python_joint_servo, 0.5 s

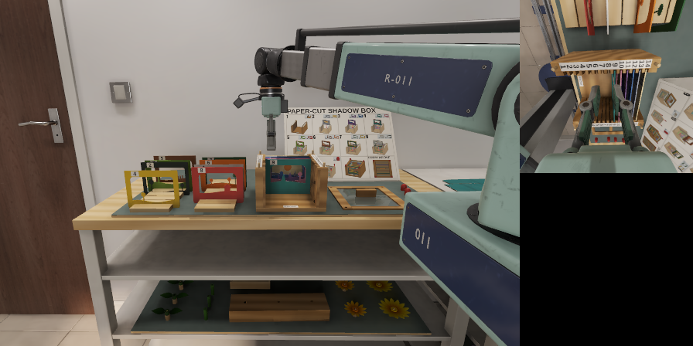R joints 63 100 82 82 0 -100 -61, 329 -547 980, 0 0 -100, -3 -100 0, 21. Torso joints 612. Base. Camera 371 268 1108, -1 -97 -25, -100 1 -1
arm.servo_j([1.098, 1.741, 0.082, 0.082, -0.003, -1.745, -1.066])
arm.gripper.move(0.021)
torso.move(0.612)
base.move(0.000, 0.000, 0.000)

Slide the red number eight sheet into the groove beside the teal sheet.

arm.servo_j([0.917, 1.714, 0.104, 0.104, 0.002, -1.717, -0.884])
